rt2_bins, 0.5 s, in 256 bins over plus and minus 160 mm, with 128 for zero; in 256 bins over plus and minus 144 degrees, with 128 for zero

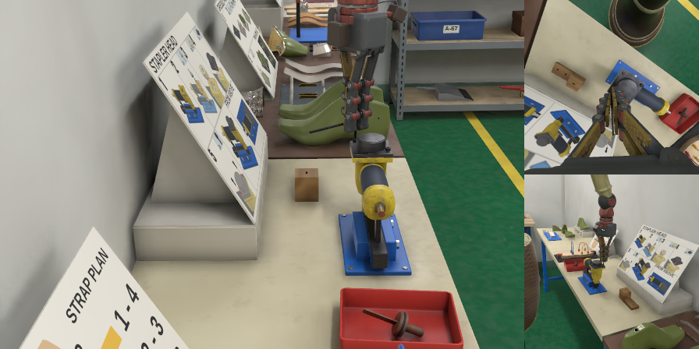R 524 70 990, 2 0 -100, -60 80 -1, 3. Base. Camera 583 1171 1355, 8 -92 -39, -100 -7 -3

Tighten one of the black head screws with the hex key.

0 129 124 128 129 129 72 255 128 128 128
